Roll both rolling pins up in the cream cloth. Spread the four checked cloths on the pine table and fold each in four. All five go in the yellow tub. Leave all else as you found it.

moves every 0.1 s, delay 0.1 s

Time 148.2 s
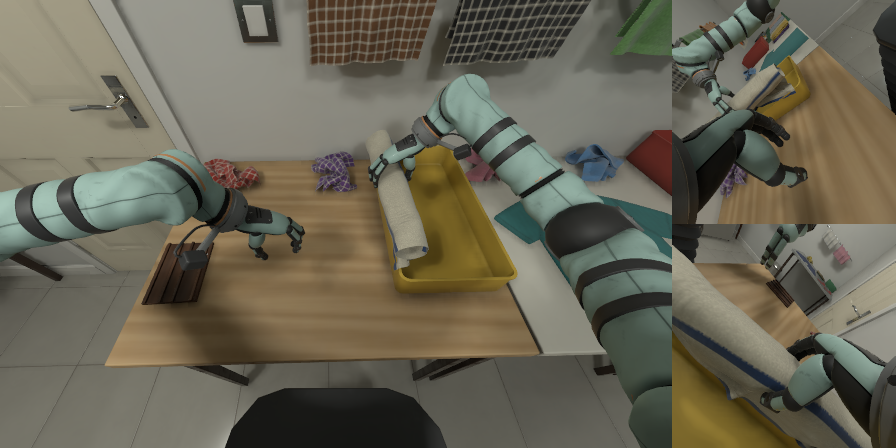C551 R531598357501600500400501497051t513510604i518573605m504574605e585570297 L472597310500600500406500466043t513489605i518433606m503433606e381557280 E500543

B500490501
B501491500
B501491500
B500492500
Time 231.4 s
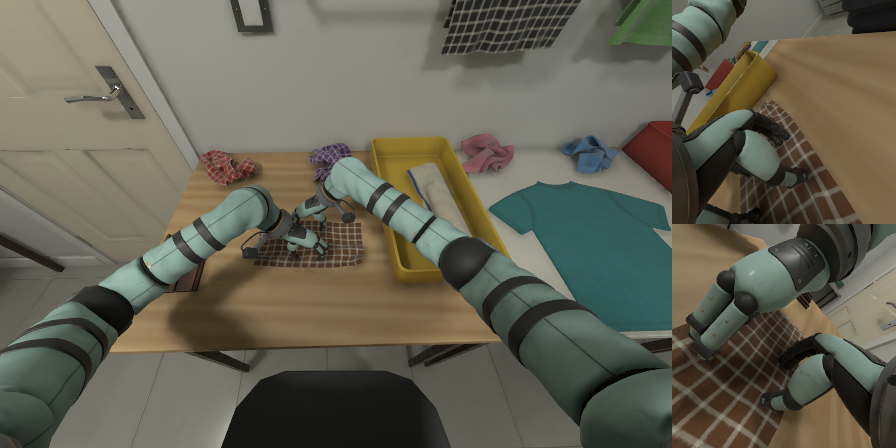C553 R481636346500600500400500500044t513511605i518567605m503568605e553591294 L481636324500600500400500501044t512489605i518432605m503432605e405600278 E500546

Rt501516497i500489498m500493499 Lt501483496i500512498m500507499
Rt500507499i500494499m500494500 Lt501492499i500507499m500506500
R501499499t500500501i500498500 Lt500500501i500502500
R501500499t499496501i500500501 L499500499t499504502i500500501
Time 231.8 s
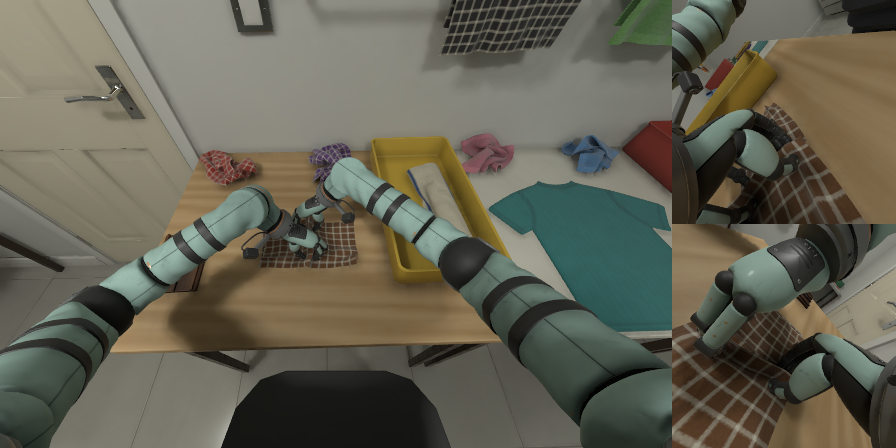C553 R481636345500600499400500501016t514529602i517555604m504560604e553591294 L481637324500600500400500501015t514470602i518445604m503440604e405600278 E500546

Ri500501501 L499501499t499504501m500501501
Rt499496501m500499501 Lt499504501i500499501
Lm500501501
Rt500497501 L500502500t500503501
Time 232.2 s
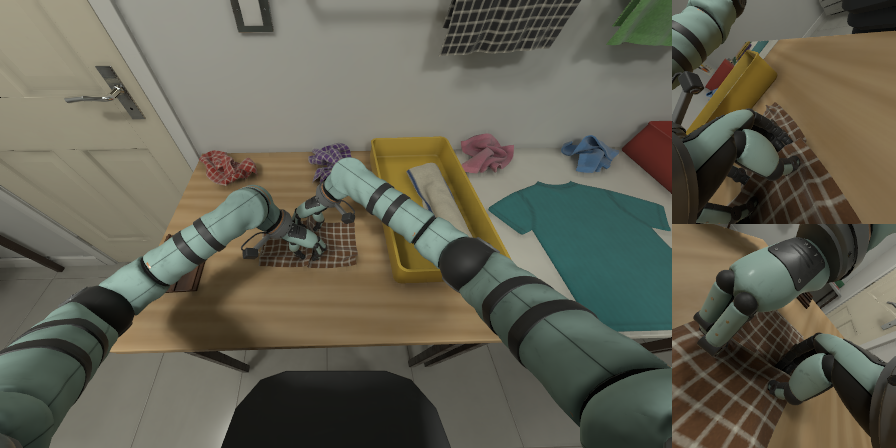C553 R481636346500600500400500501018t513526603i517554604m503558604e553592294 L481637325500600500400500501017t513474603i518445604m503442604e405600278 E500546

R501501499i500502501
Rt500496501i500504501m500502501 Lt500505501i500496501m500499501
R501501499500500500500t500493501i500506501m500504501 Lt500508501i500494501m500496501
Rt500492501i500507501m500505501 Lt500509501i500493501m500495501
Rt500492501i501507501 Lt500509501i500492501
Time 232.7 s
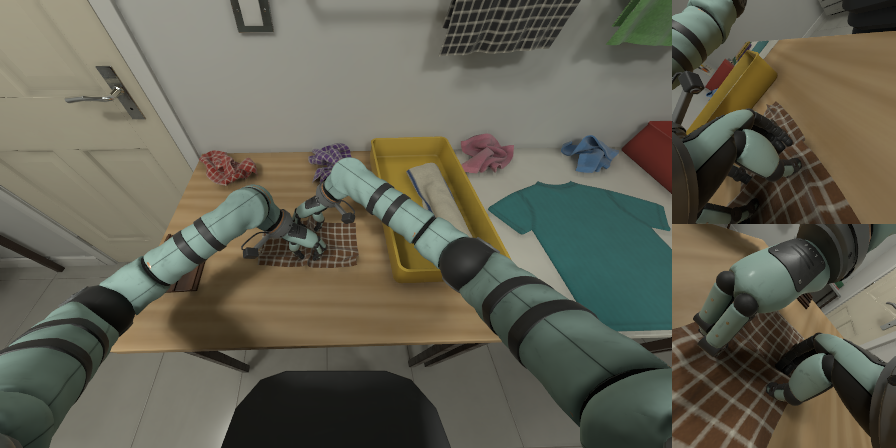C553 R481636346500600500400500501023t513522604i517557605m503559605e553592295 L481637325500600500400500501022t513477604i518444605m503442605e405600279 E500546

Rt500493500i501506500m500504500 L500502499t500508501i500493501m500495501
R501501500t500494500i501506500m500504500 Li500493500
Rt500495500 L500502500t500506500
R501500499t500501500i499500500m500501500 Lt500502500i500498500m501499500
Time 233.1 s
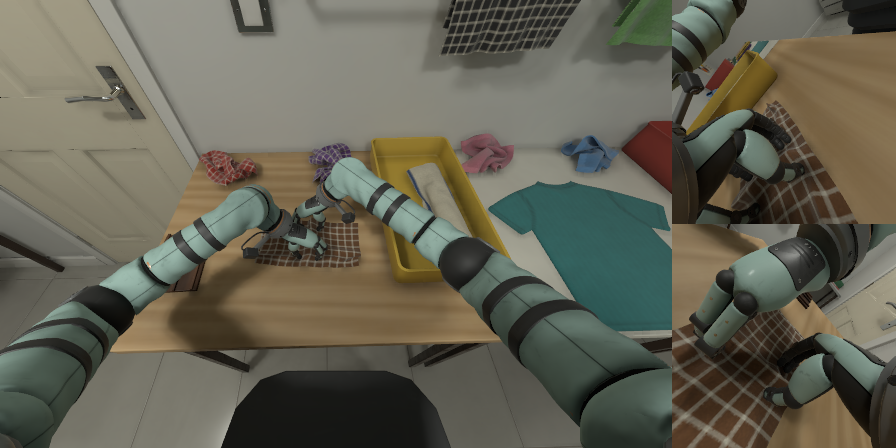C553 R481636346500600500400500501034t513516604i518562605m504563605e553592295 L481636325500600500400500501033t513483604i518438605m503438605e405600279 E500546

Rt500509499i499494499m500497500 Lt500498500i500501500
R500501499t501518496i499488498m500494499 L499501499t500489499i500507500m500503500
Rt502526492i500483496m500491498 Lt501481496i500512498m500506499
Rt502519494i500488497 Lt502477493i500515496m500507498
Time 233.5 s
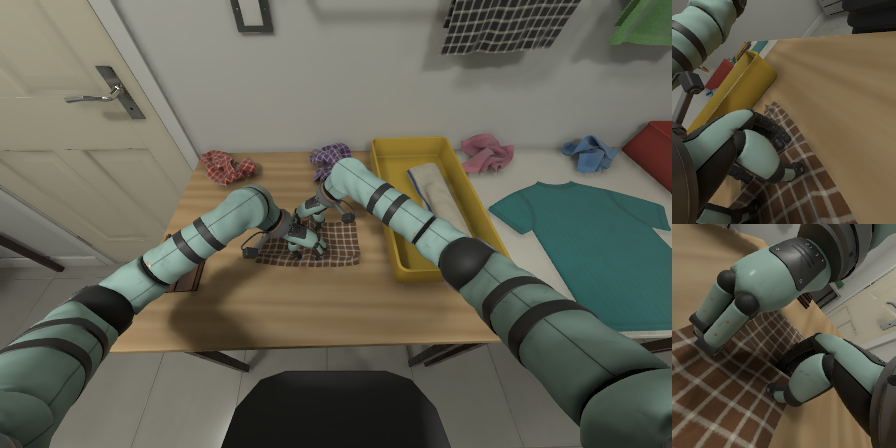C553 R481636346500600500400500501018t513527602i517555604m504559604e553592294 L481636325500600500400500501028t513480604i518439605m504439605e405600279 E500546

Rt501506499i500495499m500496500 L500502500t501485496i500511498m500506499
R501500499t499496503i500501501m500499501 Lt500497500i500503500m500502500
Rt499494503i500502501 Lt499504502i500499501m500500501
Rt499494503i500502502 L500501499t499505502m500500501
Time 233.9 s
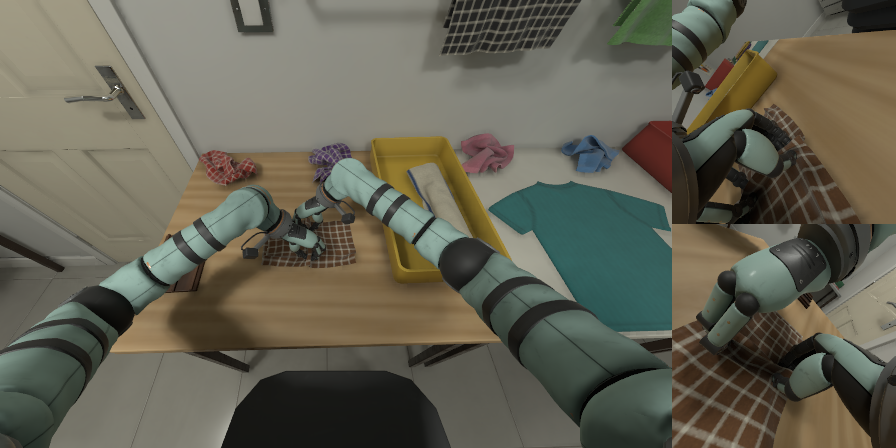C553 R481637346500600500400500501004t514535601i517550603m504554603e553592294 L481637325500600500400500501007t514466601i518449604m504445604e405600278 E500546

R501501499t499495502m500500501 Lt499505502i500498501
Rt500495502i500503502 L500502499t499504502i500497501
Rm500500501 Lt500504501
Li500497501
Rt500495501i500505501m500502501 Lt500506501i500496501m500499501
Rt499492501i501507501m500503501 L500501500t500508501i500495501m500497501
Rt499491501i501508501m500504501 Lt500509501i500494501
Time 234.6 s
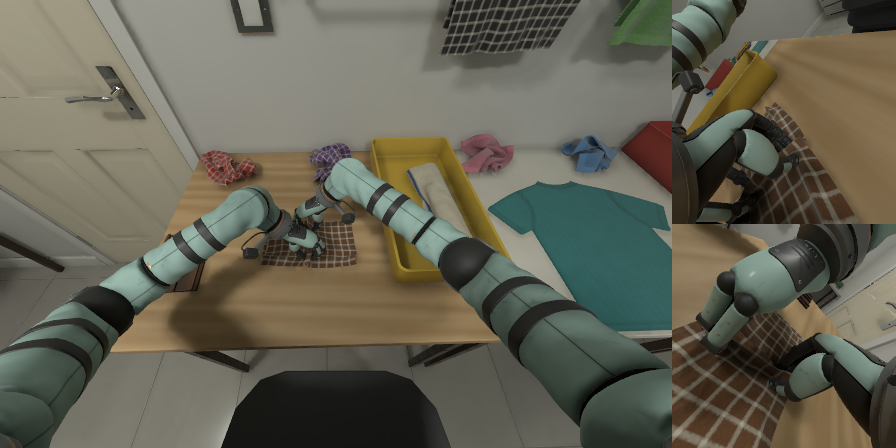C553 R481637346500600500400500501009t513530603i517550604m504554604e553592294 L481637325500600500400500501011t513471603i518448604m504445604e405600279 E500546

R501501500t500491501i501508501m500504501 L500502499t500508501i500494501m500496501
Rt500491501i500507501m500504501 Lt500507501
Ri500506501m500504501 Lt500506502i500495502m500496502
Rt500494501i500505501 Lt500506502i500495502
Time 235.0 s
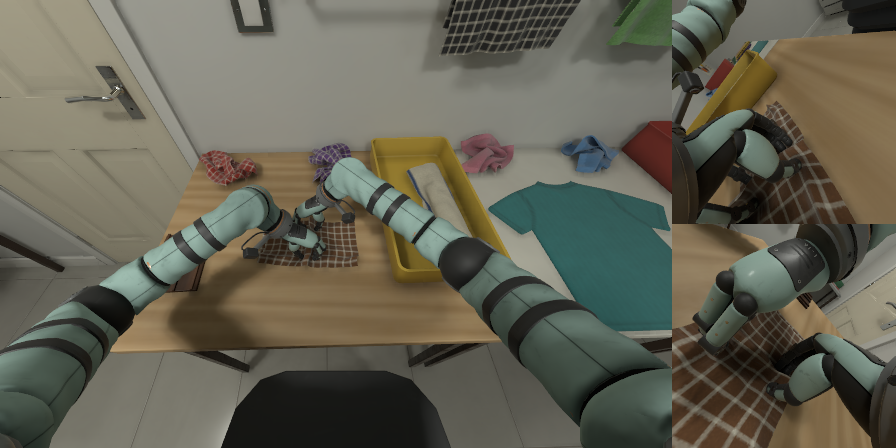C553 R481636346500600500400500501021t513522604i518556605m504557605e553592295 L481637325500600500400500501021t513477603i518444604m504443604e405600279 E500546

Rt500500501i500501500m500501500 Lt500502501i500497501m500498501
Rt501509499i500495499m500497500 L500502500t500493498i500504499m500503499
Rt502518495i500490497m500494498 Lt501485496i500509497m500506498
R501501499t502523492i499486496m500493498 Lt501484495i500510497
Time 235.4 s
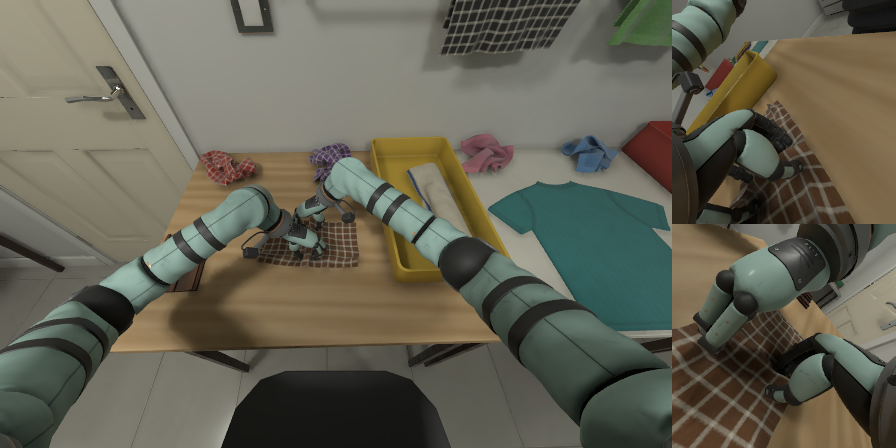C553 R481636346500600500400500501021t513523604i518556605m504557605e553592295 L481636325500600500400500501021t513477604i517444605m504443605e405600279 E500546

Rt502523491i499486496m500492498 Lt502483495i500510497m500506499
R500500499t501514495 Lt502485494i500509497m500505499
Rt501509497i500493498 Lt501488496
R501500499t500507498i500494498 Lt501492497i499506498
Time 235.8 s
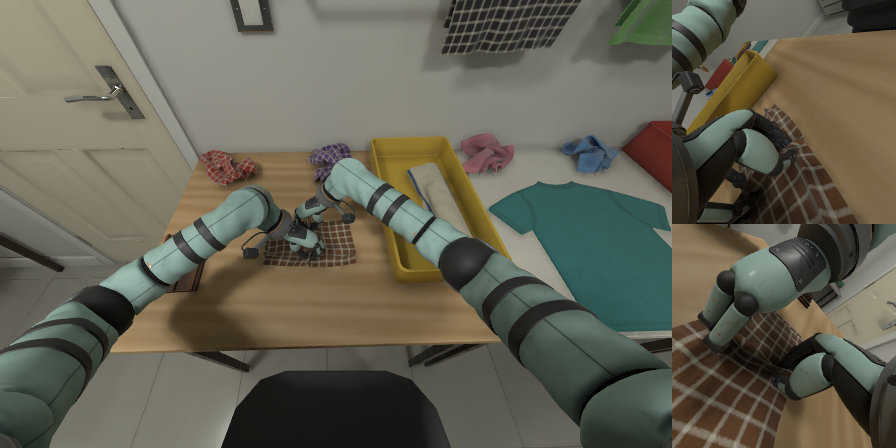C553 R481637346500600500400500501000t514537601i517548603m504550603e553592294 L481637325500600500400500501001t514464601i518452603m504449603e405600278 E500546

R501501499t500503499i500496499m500498500 L500501499t500496499i499504499m500502500
Rt499499501i500498500m500500501 Lt500500501i500502501m500501501
Rt499497502i500500501 Lt500503502i500500501m500500501
Rt499496502i500501501m500501501 Lt499504502i500499501
R501502499
Rt500496501i500502501 Lt499503501i500498501m500499501
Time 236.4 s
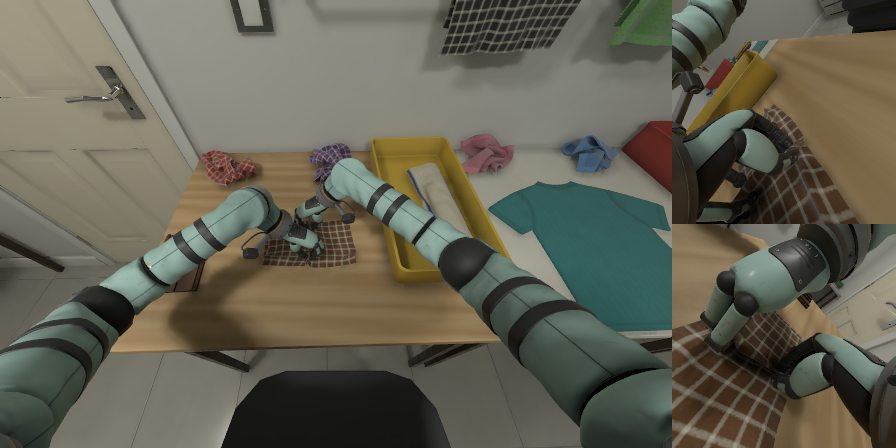C553 R481637346500600500400500501002t513534603i517548604m504550604e553592294 L481637325500600500400500501002t513467603i517452604m504450604e405600279 E500546

Rt500495501i500504501m500502501 Lt499505501i500496501m500498501
Rt500500501i500501501m500501501 Lt500499500i500499500m500499500
Rt500506498i500498499m500499500 Lt500493498i500503499m500501500
R501501500t501512496i500494498m500497499 L500501500t501488496i500506498m500503499
Rt502517493i500490496m500495498 Lt502483492i500510496m500505498
R501501499t502519491i500488495m500494498 Lt503478488i499514494m500507497
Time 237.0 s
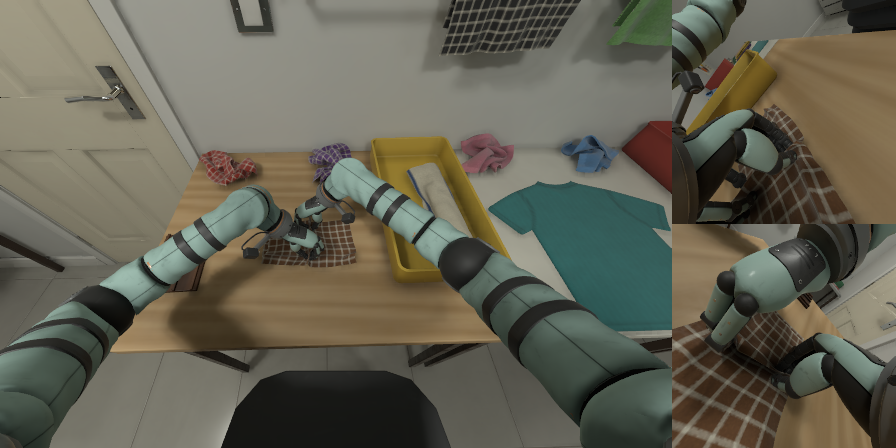C553 R481637346500600500400500501000t513535602i517547604m504549604e553592294 L481637325500600500400500501001t513465602i517453604m504451604e405600279 E500546

Rt503524487i499484493m500493497 L500501499t503475486i499516492m500508496
Rt503525486i499483492m501492497 Li500517492
Rt503526485m501492496 Lt504474486m501508497
Ri497483492m501491497 Lt504474485i499518492
